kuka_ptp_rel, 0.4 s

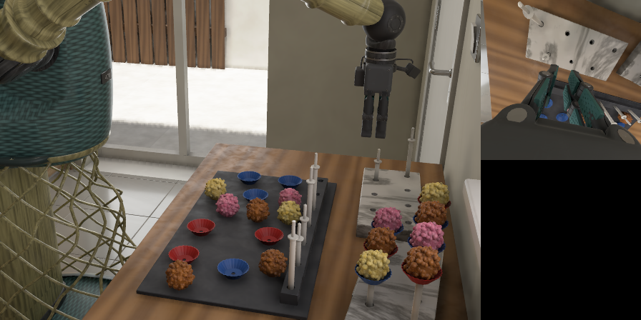R joints 125 19 37 79 -45 -64 35, 884 -144 180, 1 0 -100, -3 -100 0, 22. Torso joints 602. Base. Camera 842 -1386 627, -19 90 -40, 98 20 0

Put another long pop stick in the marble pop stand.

PTP_REL {A1 6.57, A2 7.73, A3 -3.40, A4 10.42, A5 -2.77, A6 1.53, A7 -0.03}
